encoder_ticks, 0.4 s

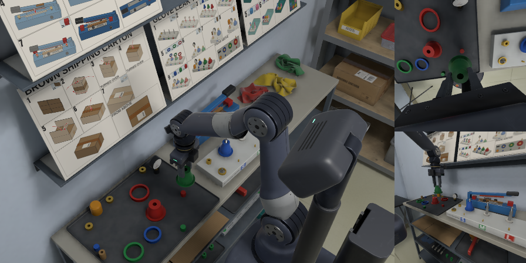R joints -1 22 98 0 60 -7, 446 7 1026, 0 1 -100, 14 -99 -1, 36. Torso joints 541. Base. Camera -157 665 2114, 45 -54 -71, -77 -64 0
2040,2301,3161,2052,2732,1964,36,541,0,0,2048

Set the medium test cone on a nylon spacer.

2197,2302,3125,2046,2766,1843,26,541,0,0,2048
